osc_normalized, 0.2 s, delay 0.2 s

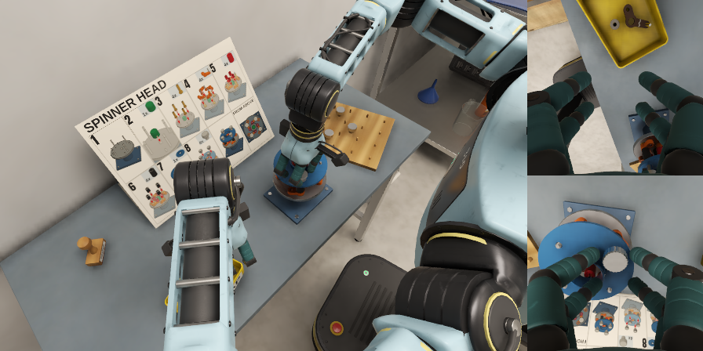R 378 48 163, 8 0 -100, 6 100 0, 29, tips 19 -23 131, 19 22 131, -19 22 131, -19 -22 131. L 386 275 175, 0 0 -100, 91 -42 0, 46, tips 19 31 131, 19 -31 131, -19 -32 131, -19 31 131. Base. Camera 184 406 739, 36 -44 -82, -82 -57 -5

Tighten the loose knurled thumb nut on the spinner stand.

[-0.021, 0.021, 0.005, 0.005, -0.009, 0.716, 0.49, 0.000, 0.000, 0.000, 0.000, 0.000, 0.000, 0.000, 0.000, 0.000, 0.000, 0.000, 0.000, 0.000, 0.000, 0.000, 0.000, 0.000, 0.000, 0.18, 0.000, 0.000, 0.000, 0.000, 0.000, 0.000, 0.000, 0.000, 0.000, 0.000, 0.000, 0.000, 0.000, 0.000, 0.000]
